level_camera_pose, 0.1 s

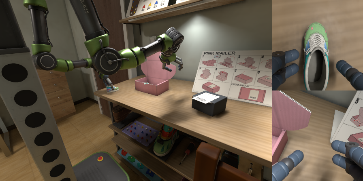R 230 179 801, 50 71 50, 86 -30 -42, 41, tips 0 -30 145, 12 29 147, -12 29 146. L -235 327 971, 31 95 7, 53 -11 -84, 55, tips 0 37 145, 12 -35 146, -12 -35 146. Base. Camera 1147, -3 36 93, 100 9 0
R558545450550571550586470458041t500500500i500500500m500500500 L441582493531595507553489416055t500500500i500500500m500500500 B500500500

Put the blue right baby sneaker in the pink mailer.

L441582493531595507553489416054t500498500i500502500m500501500
